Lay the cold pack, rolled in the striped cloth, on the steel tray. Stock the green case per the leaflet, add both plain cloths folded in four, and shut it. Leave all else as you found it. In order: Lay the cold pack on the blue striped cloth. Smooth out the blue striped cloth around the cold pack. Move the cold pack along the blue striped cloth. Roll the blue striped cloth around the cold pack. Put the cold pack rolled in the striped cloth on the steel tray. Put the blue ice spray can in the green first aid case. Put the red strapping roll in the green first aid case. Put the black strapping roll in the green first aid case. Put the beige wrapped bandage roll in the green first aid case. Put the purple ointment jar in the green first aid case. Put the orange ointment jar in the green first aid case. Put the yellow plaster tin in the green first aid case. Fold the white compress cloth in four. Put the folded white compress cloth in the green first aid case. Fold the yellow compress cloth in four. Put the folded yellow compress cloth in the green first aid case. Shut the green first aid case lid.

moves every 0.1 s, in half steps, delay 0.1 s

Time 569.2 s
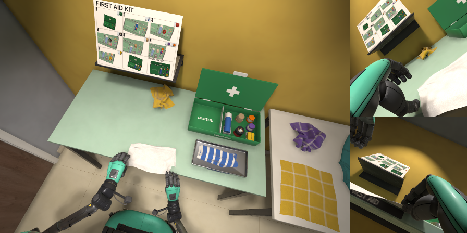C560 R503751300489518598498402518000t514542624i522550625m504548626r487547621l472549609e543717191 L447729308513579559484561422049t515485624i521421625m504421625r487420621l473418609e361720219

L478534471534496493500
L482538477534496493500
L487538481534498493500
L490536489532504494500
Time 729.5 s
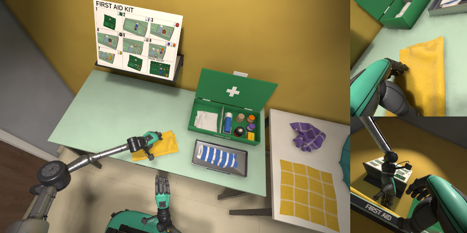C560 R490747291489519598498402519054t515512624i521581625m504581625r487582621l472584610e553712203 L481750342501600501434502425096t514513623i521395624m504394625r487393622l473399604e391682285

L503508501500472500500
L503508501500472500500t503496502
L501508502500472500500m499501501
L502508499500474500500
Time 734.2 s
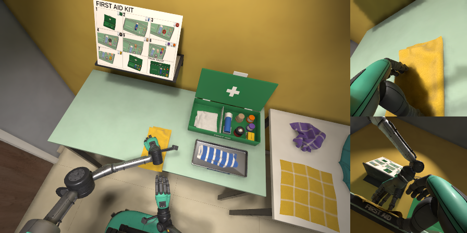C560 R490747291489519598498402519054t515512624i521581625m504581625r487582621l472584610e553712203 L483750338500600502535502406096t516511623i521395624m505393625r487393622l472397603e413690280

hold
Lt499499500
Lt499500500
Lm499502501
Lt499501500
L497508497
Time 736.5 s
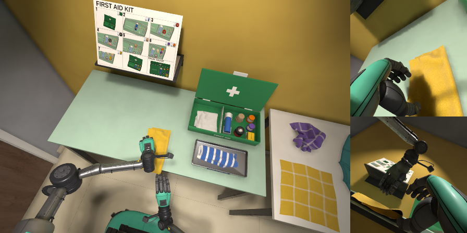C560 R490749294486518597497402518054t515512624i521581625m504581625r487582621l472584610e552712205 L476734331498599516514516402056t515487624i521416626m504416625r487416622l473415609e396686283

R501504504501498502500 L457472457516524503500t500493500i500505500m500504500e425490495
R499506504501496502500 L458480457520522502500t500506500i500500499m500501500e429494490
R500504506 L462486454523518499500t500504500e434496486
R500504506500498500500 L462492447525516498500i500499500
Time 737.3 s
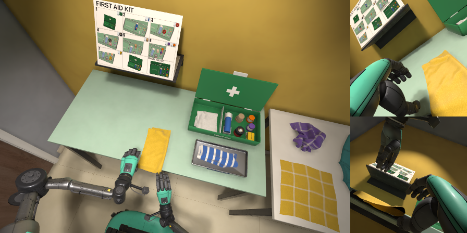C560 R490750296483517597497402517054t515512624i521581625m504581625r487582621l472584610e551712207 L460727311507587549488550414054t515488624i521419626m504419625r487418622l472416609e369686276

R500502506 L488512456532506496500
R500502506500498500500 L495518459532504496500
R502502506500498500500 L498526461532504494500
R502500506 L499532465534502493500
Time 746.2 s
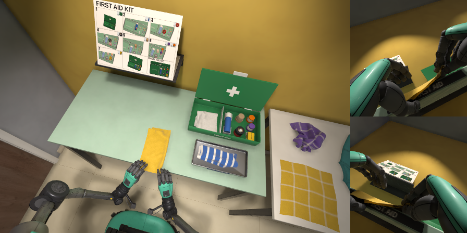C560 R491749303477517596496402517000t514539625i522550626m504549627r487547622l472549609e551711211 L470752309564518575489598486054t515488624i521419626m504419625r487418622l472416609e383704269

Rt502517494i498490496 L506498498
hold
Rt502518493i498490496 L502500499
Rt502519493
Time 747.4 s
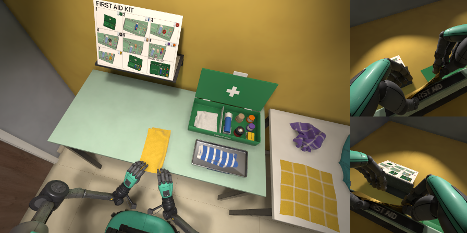C560 R491748303477517596496402517000t514539625i523549625m505549626r487547622l472549609e551711211 L470751308564518575489598486036t515480624i521429626m504428625r487428622l472424609e382704269

L497496499t500496500i500506500m500505500r500506500l500505500
Rm500492496 L497496499t500496500i500506500m500505500r500506500l500505500
Rt503524491 Lt500496500i500506500m500505500r500506500l500505500
Rt503524490i495487494 Lt500496500i500506500m500505500r500506500l500505500
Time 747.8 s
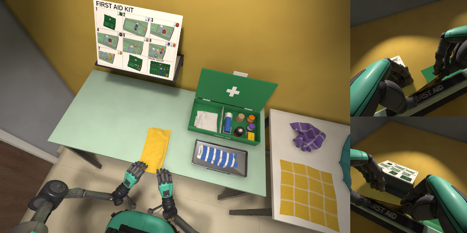C560 R491748303477517596496402517000t515540625i524549625m504549626r487547622l472549609e551711211 L470750308564518575489598486027t515476624i521436626m504433625r487435622l472429609e382703269

Rt503524490 Lt500496500i500506500m500505500r500506500l500505500
Rt504524490i497486494m501491496 Lt500496500i500506500m500505500r500506500l500506500
Rt505525490i502484494 Lt500495500i500506500m500505500r500506500l500506500
Rt505525489 Lt499495500i500506500m500505500r500506499l500506500
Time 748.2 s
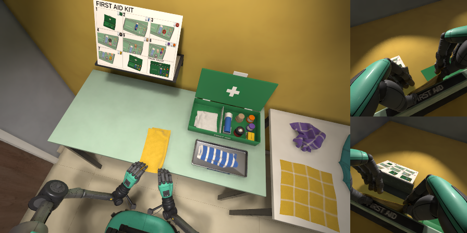C560 R491748303477517596496402517000t513540625i517550625m504549626r487547622l472549609e551711211 L470750308564518575489598486014t516471624i521444626m504440625r487443622l472437609e382703269

Rt505526489i502484493m501491495 Lt499495500i500507499m500505500r500506499l501506500
Lt500495500i500507499m500505500r500506500l501506500
Rt505528488 Lt500495500i500506499m500505500r500505500l500506500
Ri498485493 Lt500494500m500505500r500505500l500506500
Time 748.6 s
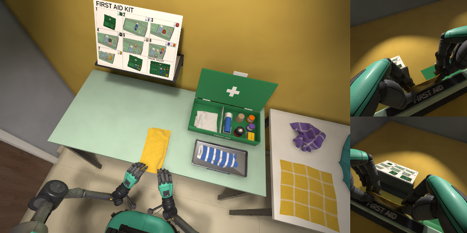C560 R491748303477517596496402517000t515539625i522549625m506549627r487547622l472549609e551711211 L470750308564518575489598486002t515466625i521451625m504447625r487450622l472444610e382703269

Rt503529487 Lt500494500m500505500r500503500l500506500
Lt500493499m500506499l500505500
Lt500494499i499501500m500503499
Lt501486496i499507498m500504498
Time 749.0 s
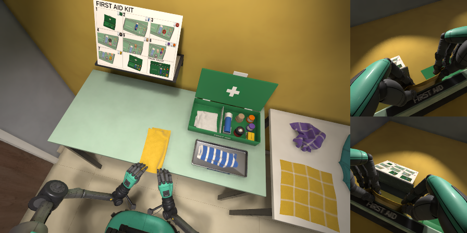C560 R491748303477517596496402517000t515540625i522550626m506550627r487547622l472549609e551711211 L470750308564518575489598486000t515465626i521449626m504451626r487453622l472451610e382703269

Lt502476491i498513495m501506497
Lt503469487i498517493m501508496
hold
hold
hold
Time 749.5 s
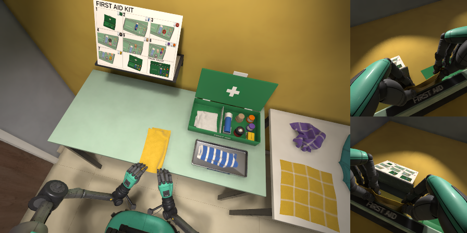C560 R491748303477517596496402517000t515540625i522550626m506550627r487547622l472549609e551711211 L470750308564518575489598486000t515464625i521450625m504451626r487453622l472451610e382703269

hold
hold
hold
hold
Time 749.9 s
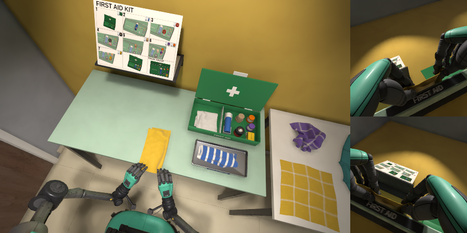C560 R491748303477517596496402517000t515540625i522550626m506550627r487547622l472549609e551711211 L470750308564518575489598486000t515464626i521451625m504451626r487453622l472451610e382703269

hold
hold
hold
hold
R498494501 L501492502
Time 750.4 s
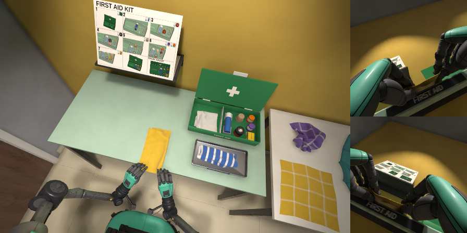C560 R491748303477517596496402517000t515540625i522550626m506550627r487547622l472549609e551711211 L470750308564518575489598486000t515464626i521451625m504451626r487453622l472451610e382703269

R498488501 L501482502
R500476500 L499464503e484476516
R501466502496500501500 L501452504496502501500
R502456508492500501500 L502446508492502502500t503472488i499514494m501507496
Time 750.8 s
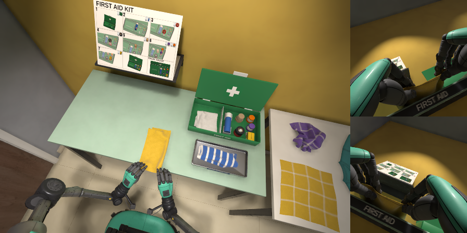C560 R491744303477518596497402518000t515540625i522550626m506550627r487547622l472549609e554709210 L470744309564519575488598485000t515464626i521451625m504451626r487453622l472451610e378699272

R502448512490500501500 L502446514490500503500t501479493i499511496m501505498
R503444516490500503500 L504446518490500501500t502482494i501509497m501504498
R505442522489500504500 L504446520490500501500t502483494m500503498
R506444523489500504500e526470502 L505446522488500502500
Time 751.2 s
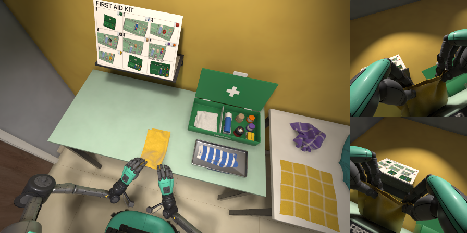C560 R492733307477526594498403526000t515540625i522550626m506550627r487547622l472549609e560704208 L471733312563526573486596478000t516464626i522450625m504451626r487453622l472451610e371691274

R505444522489500504500 L505446522488500502500m500504498
R506446519488500502500 L504446520489500504500e478460509
R504446520488498502500 L504446520489500504500e480460509
R505446522489500504500 L507446521486500502500e479464507
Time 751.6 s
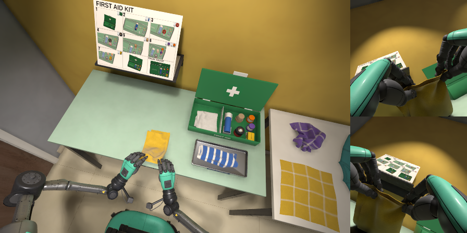C560 R493722312476534591500406535000t515540625i522550626m506550627r487547622l472549609e564698208 L472722317563534570484594469000t516464625i522451625m504451626r487453622l472451610e366683276

R505448522487500504500 L506448523486500502500e480466504
R505448522486500502500 L506448523487500504500
R507446523488500502500 L506446523489500504500
R505448522487500504500 L505446522488500502500
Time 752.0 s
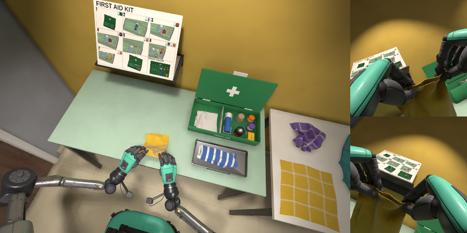C560 R494711316476542588502410544000t515540625i522550626m506550627r487547622l472549609e567693209 L473711321562542566482590460000t516464625i522451625m504451626r487453622l472451610e363676276

R505446522487500504500 L504446520486500502500
R506446519486500502500 L504446520487500504500e489462504
R506446517488500502500 L504446518489500504500e491460505
R503446516489500504500 L503446516489500504500
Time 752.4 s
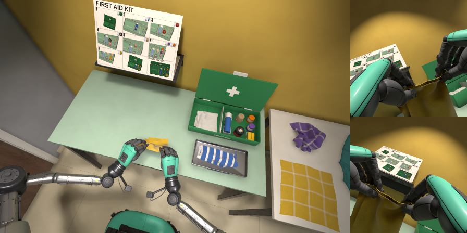C560 R495700321474550583505415552000t515540625i522550626m506550627r487547622l472549609e570688212 L474700326561550562480585451000t516464625i522451625m504451626r487453622l472451610e360669277

R503448516489500504500 L503446516488500502500
R504446513488500502500e510462518 L502444514488500502500
R504444513490500501500e511458520 L502446514490500503500
R502444514490500501500 L504444513490500503500
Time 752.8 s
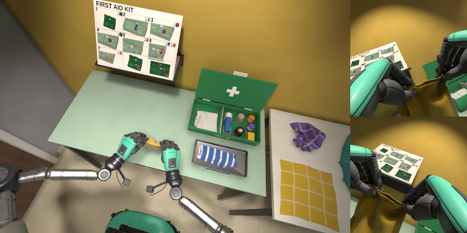C560 R496689324473556579506419559000t515540625i522550626m506550627r487547622l472549609e572680215 L475689329560556557478580444000t516464625i522450625m504450626r487453622l472451610e358662277

R502446514489500504500 L504446513490500503500
R504444511489500504500 L504444511490500503500e498458501
R503444510490500501500 L502444512490500503500e500458500
R503444510490500501500 L501442510488500502500e502458499
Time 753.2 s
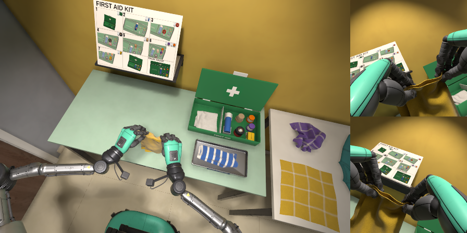C560 R496677326472561574508425565000t515540625i522550626m506550627r487547622l472549609e573672219 L476677331559561553477575439000t516464625i522450625m504450626r487453622l472451610e358654277

R501446510490500503500 L501444510488500502500e499462498
R501444510490500503500 L503444510490500503500e504460499
R503444510490500501500 L502444508490500503500e506460498
R502460506492500501500 L501458504492500502500e506470498
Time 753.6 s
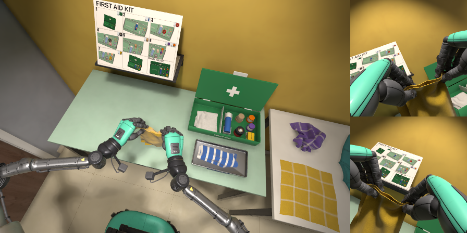C560 R497666328471566569509430571000t515540625i522551626m506550627r487547622l472549609e573665222 L476666333557566548475570433000t516464625i522450625m504450626r487453622l472451610e359646277

R501474502494500502500 L501472502496500501500e504480499
R500486500
L498498501
hold
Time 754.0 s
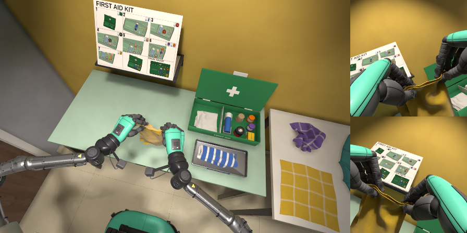C560 R497662328470568568510432572000t515540625i522551626m506550627r487547622l472549609e573662223 L476663334557568547475568431000t516464625i522450625m504450626r487453622l472451610e359643276

L500498500
hold
hold
hold
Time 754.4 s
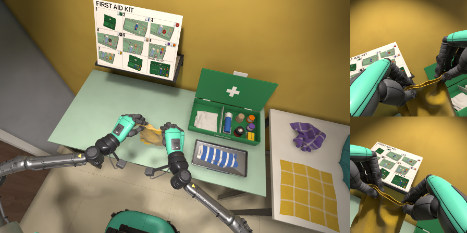C560 R497662329471567568510432572000t515540625i522551626m506550627r487547622l472549609e573662223 L476662334557568547475568431000t516464625i522450625m504450626r487453622l472451610e359643276

hold
hold
hold
hold
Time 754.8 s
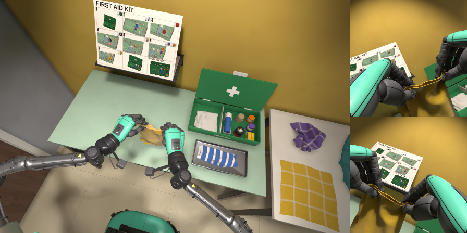C560 R497662329471567568510432572000t515540625i522551626m506550627r487547622l472549609e573662223 L476662334557568547475568431000t516464625i522450625m504450626r487453622l472451610e359643276

hold
B501499500
B505494500
B511486500
B517479500
R512504504 B522472500
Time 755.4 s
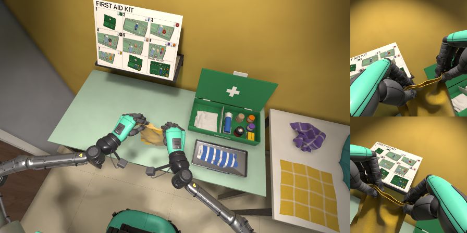C560 R500662330471567568509431572000t515540625i522551626m506550627r487547622l472549609e579662226 L479662335557567547475569432000t516464625i522450625m504450626r487453622l472451610e365643279

B527465499
B532460499
B535456500
B538453500
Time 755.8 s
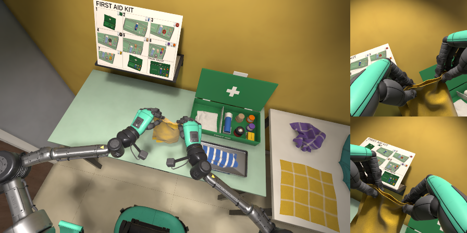C560 R519662338471567568510432572000t515540625i522551626m506550627r487547622l472549609e598662235 L498662344557567547475569432000t516464625i522450625m504450626r487453622l472451610e384643288

B539451499
B540450499
B539451500
B538453500
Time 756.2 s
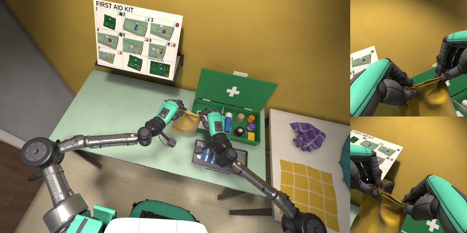C560 R544662350471567568510432572000t515540625i522551626m506550627r487547622l472549609e622662246 L523662355557568546475568432000t516464625i522450625m504450626r487453622l472451610e409643299

B535456499
B532460499
B528465500
B523471500
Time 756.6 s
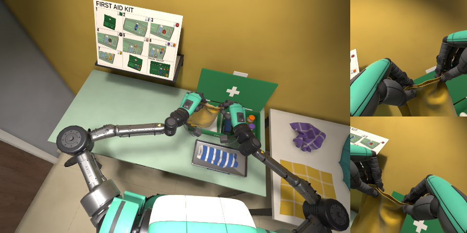C560 R566663360471567568510432572000t515540625i522551626m506550627r487547622l472549609e643662255 L545663365557568546475568432000t516464625i522450625m504450626r487453622l472451610e429643309

B517479500
B511486500
hold
hold
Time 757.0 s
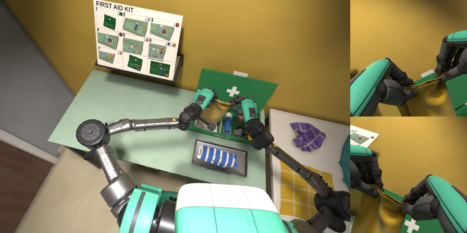C560 R575663364471567568510432572000t515540625i522551626m506550627r487547622l472549609e650662258 L555663369557568546475568431000t516464625i522450625m504450626r487453622l472451610e437643312

hold
hold
hold
hold
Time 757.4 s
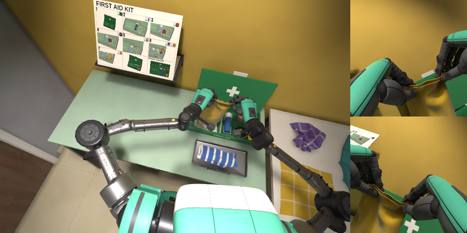C560 R574662363471567568510432572000t515540625i522551626m506550627r487547622l472549609e650662258 L553662369557567546475569432000t516464625i522450625m504450626r487453622l472451610e436643312

hold
hold
hold
hold
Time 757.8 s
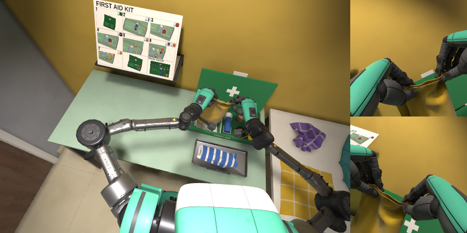C560 R575662364471567568510432572000t515540625i522551626m506550627r487547622l472549609e650662258 L554662369557568546475568432000t516464625i522450625m504450626r487453622l472451610e436643312

hold
hold
hold
hold
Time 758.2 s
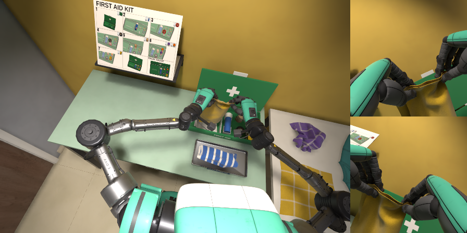C560 R575662364471567568510432572000t515540625i522551626m506550627r487547622l472549609e650662258 L554662369557568546475568432000t516464625i522450625m504450626r487453622l472451610e436643312

hold
hold
hold
hold
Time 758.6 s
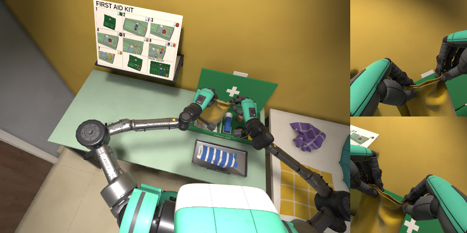C560 R575662364471567568510432572000t515540625i522551626m506550627r487547622l472549609e650662258 L554662369557568546475568432000t516464625i522450625m504450626r487453622l472451610e436643312

hold
R499504498498500501500 L499504498498500501500
R499510496496500501500 L499510496496500501500
R498520494492500502500 L498520492492500502500
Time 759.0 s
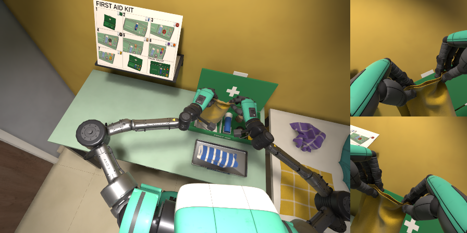C560 R575663363471568567510432573000t515540625i522551626m506550627r487547622l472549609e650663258 L554663369557568546475568431000t516464625i522450625m504450626r487453622l472451610e436643312

R498528492490500501500 L495528491490500501500
R498534494490498501500 L496532495488500502500
R497534499488498502500 L499534498489500504500
R501536502489500504500 L500536500490500503500
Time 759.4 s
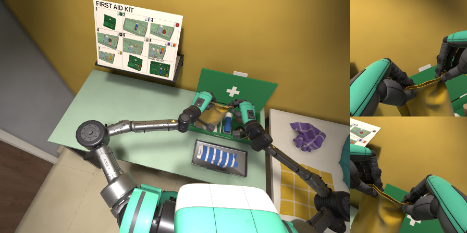C560 R574668362470571563511437577000t515540625i522551626m506550627r487547622l472549609e650663257 L553668367556571541474563427000t516464625i522450625m504450626r487453622l472451610e436644312

R501534502490500503500 L501536502490500503500
R501534502492500502500m499489494 L501534504490500503500e506502504
R499534504492500501500 L502534506492500502500e506500504
R501534510492500501500 L501532510492500501500
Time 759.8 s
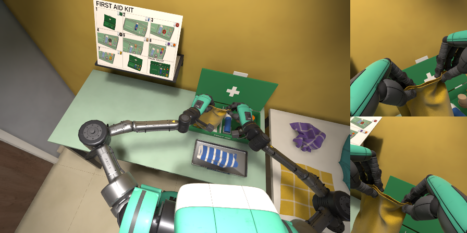C560 R574677363468576557512443582000t515540625i522551626m505550627r487547622l472549609e650666258 L553677367554576535472556422000t516464625i522450625m504450626r487453622l472451610e437646313

R503530516492500502500 L502530514492500501500
R504530518492500502500 L504532518494500502500
R506528519494500502500 L507528521494500502500
R507528521 L505526522
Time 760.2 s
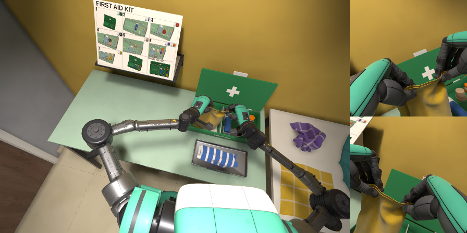C560 R575684366467578553512448585000t514541625i522551626m504549627r487547622l472549609e648667260 L554684371554578532472552419000t516464625i522450625m504450626r487453622l472451610e440648315

R505526522498500501500e494502513 L505524522498500501500
R506524523 L506524523498498501500
R506522525498500501500 L506526525498498501500
R506522525 L506522525498500501500e518502509
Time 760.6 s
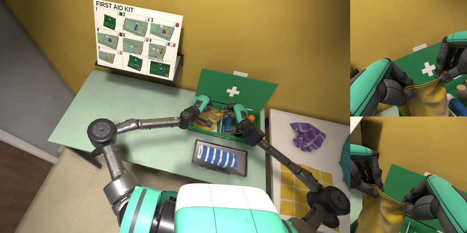C560 R576690371466579551513450586000t514541625i522551626m504549627r487547622l472549609e647668262 L555690376553579530472550418000t516464625i522450625m504450626r487453622l472451610e443650317

R506524525498500501500 L506524525
R508524525498502501500 L506522525498500501500
R506526525498502501500 L506526523
R506524525498500501500 L506524525498500501500
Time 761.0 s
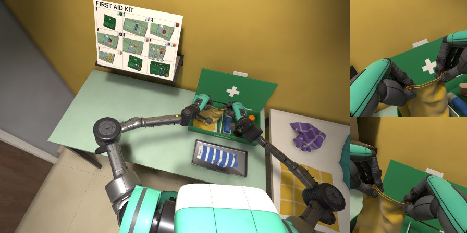C560 R577695376466580550513451586000t514541625i522551626m504549627r487547622l472549609e644670265 L556695381553580529472548417000t516464625i522450625m504450626r487453622l472451610e446652319

R506524525496500501500 L506526525498500501500
R506524525 L504524526498500501500
R506524523498500501500 L506524523498500501500
R506524523498500501500 L506524523496500501500
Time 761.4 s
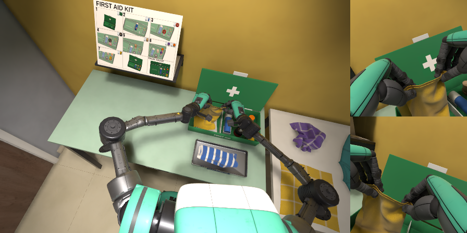C560 R579701382465580548513453587000t514541625i522551626m504549627r487547622l472549609e642672268 L558701387552581527471547417000t516464625i522450625m504450626r487453622l472451610e450654320

R506524525 L504522524
R506524525497500499500 L504524526497498499500
R506524523496500499500 L504524526497498499500
R504522524 L506524523498500501500e524504509
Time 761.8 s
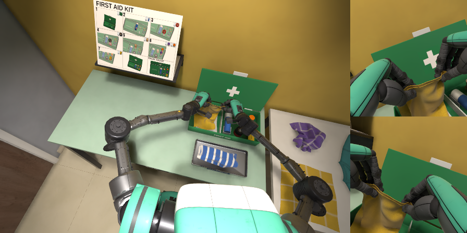C560 R580706387465582546513455588000t514541625i522551626m504549627r487547622l472549609e639673272 L559706392552581525471545415000t516464625i522450625m504450626r487453622l472451610e454657322

R506524525 L506524523498500501500
R506524525498502501500 L506522525498500501500
R506524525 L504524526
R506524523 L506526523
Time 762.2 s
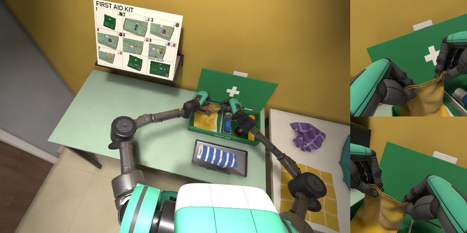C560 R581711392465582545514457589000t514541625i522551626m504549627r487547622l472549609e635674275 L560711397552582524471543415000t516464625i522450625m504450626r487453622l472451610e459658323

R506526523498500501500 L506524523498500501500
R506524523e481496519 L504522524
R504522524 L506522523
R506524523 L504526524
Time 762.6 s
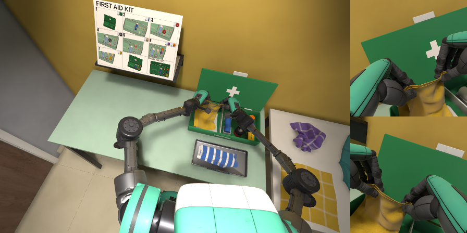C560 R582717398465583544514458590000t514541625i522551626m504549627r487547622l472549609e631674279 L561717402552583523471542414000t516464625i522450625m504450626r487453622l472451610e464661324

R503524522 L503526522t501482494m500505497
R504518518 L504518518t500483495
R504510511 L501510510
R501504504 L501502504
